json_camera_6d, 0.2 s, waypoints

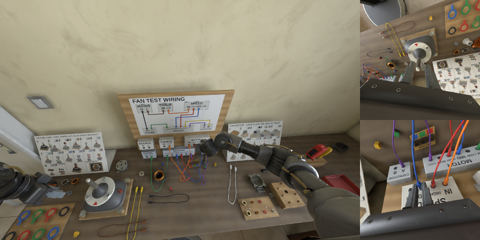R 140 184 806, -4 22 97, -100 6 -6, 11. L -469 277 459, 9 61 79, -91 -27 31, 28. Base. Camera 865, 0 -75 -67
{"right": {"position": [0.140, 0.184, 0.806], "rotation": [0.075, 0.973, -0.219, -0.996, 0.063, -0.059], "gripper": 0.011}, "left": {"position": [-0.469, 0.277, 0.459], "rotation": [-0.398, 0.746, -0.534, -0.913, -0.268, 0.307], "gripper": 0.028}, "base": [0.000, 0.000, 0.000]}

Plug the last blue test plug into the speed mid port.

{"right": {"position": [0.139, 0.188, 0.815], "rotation": [0.075, 0.973, -0.217, -0.996, 0.063, -0.062], "gripper": 0.000}, "left": {"position": [-0.469, 0.277, 0.459], "rotation": [-0.398, 0.746, -0.533, -0.913, -0.268, 0.307], "gripper": 0.028}, "base": [0.000, 0.000, 0.000]}
